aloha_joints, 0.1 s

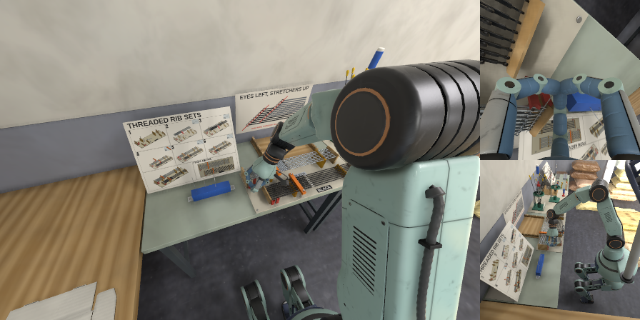R joints 11 14 109 32 56 -122, 432 20 47, -3 41 -91, 0 91 41, 0, tips 0 -7 133, 6 4 134, -6 4 133. Torso joints 66. Base. Head -18 45. Camera 86 185 586, 67 -22 -71, -31 -95 0
[0.188, 0.236, 1.901, 0.552, 0.969, -2.130, 0.00, 0.000, -0.007, 0.133, 0.006, 0.004, 0.134, -0.006, 0.004, 0.133, 0.066, 0.000, 0.000, 0.000, -0.314, 0.785]

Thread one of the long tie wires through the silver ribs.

[0.187, 0.237, 1.901, 0.552, 0.969, -2.129, 0.00, 0.000, -0.010, 0.132, 0.008, 0.005, 0.132, -0.008, 0.005, 0.131, 0.066, 0.000, 0.000, 0.000, -0.313, 0.785]
